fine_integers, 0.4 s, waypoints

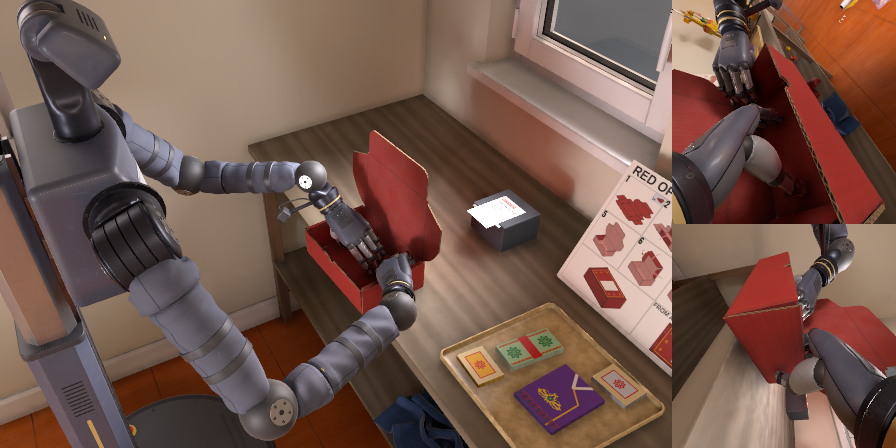R 587 -144 798, 68 27 -68, -6 95 31, 11, tips 14 39 123, 21 64 124, 4 65 124, -12 68 120, -27 71 109. L 544 6 774, 30 2 -95, -12 99 -2, 96, tips 15 14 121, 21 -105 124, 4 -106 125, -12 -107 122, -28 -104 102. Base. Camera 24 -1022 1808, 32 71 -63, 89 -45 -5
58658,-14434,79815,796,23566,4063,1089,1432,3869,12332,2055,6372,12353,425,6545,12351,-1243,6769,12047,-2734,7051,10927,54393,594,77406,-1764,28309,-47,9600,1507,1427,12126,2105,-10543,12401,407,-10617,12504,-1249,-10684,12171,-2795,-10406,10239,0,0,0

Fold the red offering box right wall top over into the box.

58721,-13978,80332,183,23661,2501,6,2245,6687,11134,2055,5680,12155,425,5545,12051,-1210,6163,11829,-2733,6742,10926,53946,1023,74944,-1475,28539,470,9033,1901,818,12314,2846,-9011,12730,412,-10680,12566,-1244,-10696,12167,-2791,-10417,10249,1,0,2
